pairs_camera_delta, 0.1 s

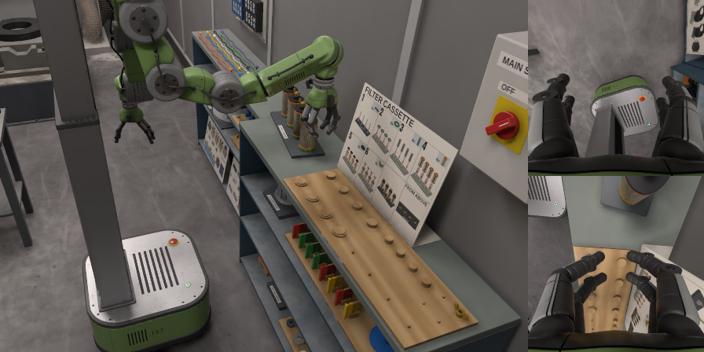R 174 -145 1460, -1 81 58, 89 -26 38, 30, tips 18 -23 147, 18 23 146, -18 23 147, -18 -23 146. L -553 -161 1993, -3 82 57, 100 2 2, 126, tips 18 74 147, 18 -74 147, -18 -74 147, -18 74 147. Base. Camera 1622, 3 -82 -57

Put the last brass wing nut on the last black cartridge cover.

R: position x=+9 y=+44 z=-37 rotation rx=-0.1 ry=+1.1 rz=+0.2 grip=+1 thumb thumb_x=+0 thumb_y=+0 thumb_z=+0 index index_x=+0 index_y=+0 index_z=+0 middle middle_x=+0 middle_y=+0 middle_z=+0 ring ring_x=+0 ring_y=+0 ring_z=+0 | L: position x=+0 y=+0 z=+0 | base forward=+0 left=+0 turn_left=+0.0
